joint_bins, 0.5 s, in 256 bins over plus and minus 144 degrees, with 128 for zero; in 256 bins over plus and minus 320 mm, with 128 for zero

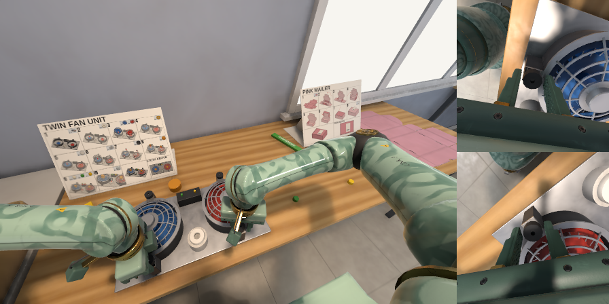R joints 77 40 -95 129 100 -103 -32, 328 -133 892, 0 1 -100, 42 91 0, 35. L joints 100 33 -119 129 96 -80 34, 328 127 893, 1 0 -100, 100 5 1, 35. Torso joints 341. Base. Camera 144 -28 1383, 70 -25 -67, -34 -94 0

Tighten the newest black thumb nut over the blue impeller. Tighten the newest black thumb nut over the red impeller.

125 128 131 128 129 125 74 81 130 127 126 128 128 130 184 81 128 128 128 128
